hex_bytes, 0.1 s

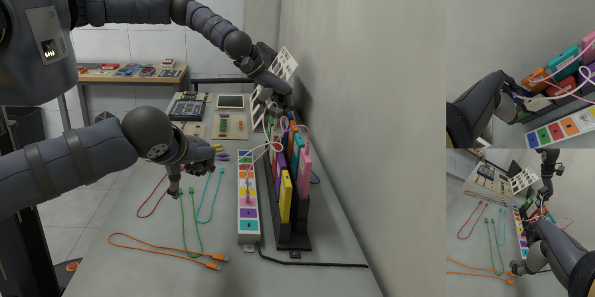R -69 352 580, 1 97 24, 45 -22 86, 44, tips 15 7 120, 15 87 121, 7 43 74, -10 40 66, -21 39 60. L 150 334 883, 3 100 1, -100 3 1, 0, tips 18 -38 106, 19 -53 109, 7 -45 63, -10 -43 56, -22 -42 51. Base. Camera 1265, 0 44 90, 100 -1 0

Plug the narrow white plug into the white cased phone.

8008008008008008008AC8008008008008008008008008008008008008008008008007F781B8267F57F8FFF800800800800800800800800800800800800800800800800800800
